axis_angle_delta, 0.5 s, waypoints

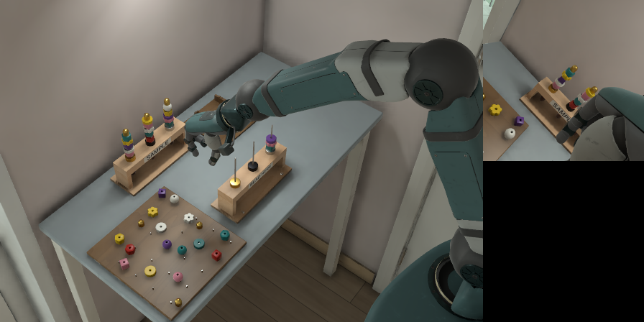R 608 171 158, 1 0 -100, 96 28 1, 16, tips 15 25 125, 16 68 126, 6 44 74. Base. Camera -91 673 1090, 51 -44 -74, -64 -76 2

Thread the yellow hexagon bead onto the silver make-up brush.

position: 2.1 18.7 -9.3; rotation: -0.23 -0.11 0.97 24.6; gripper: 1.6; thumb: 0.0 0.0 0.0; index: 0.0 0.0 0.0; middle: 0.0 0.0 0.0
base: 0.0 0.0 0.0
